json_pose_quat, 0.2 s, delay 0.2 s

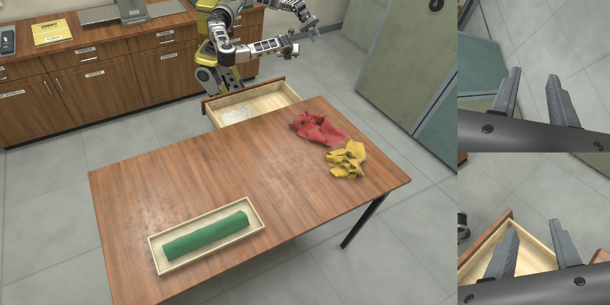R 449 -150 1008, 18 71 -68, 97 0 26, 37. L 555 149 973, 66 -34 -66, -71 0 -71, 31. Base. Camera 545 -1586 1845, -19 62 -76, 95 30 1
{"right": {"position": [0.449, -0.150, 1.008], "rotation": [0.185, -0.611, -0.684, -0.353], "gripper": 0.037}, "left": {"position": [0.555, 0.149, 0.973], "rotation": [0.154, -0.596, 0.691, -0.379], "gripper": 0.031}, "base": [0.000, 0.000, 0.000]}

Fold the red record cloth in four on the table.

{"base": [0.005, 0.000, -0.041]}
